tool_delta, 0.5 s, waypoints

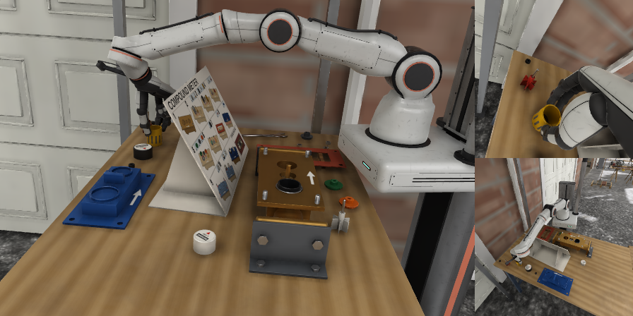R -243 456 1257, 0 100 1, 47 -1 88, 42, tips 21 35 176, 34 99 178, 9 98 178, -14 57 92, -30 56 83. Base. Camera 516, 2 40 92, 100 -6 0

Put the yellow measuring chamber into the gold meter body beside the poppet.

R499500487500501500484t502516497i499491498m500490497r500501492l501502493 B499500500
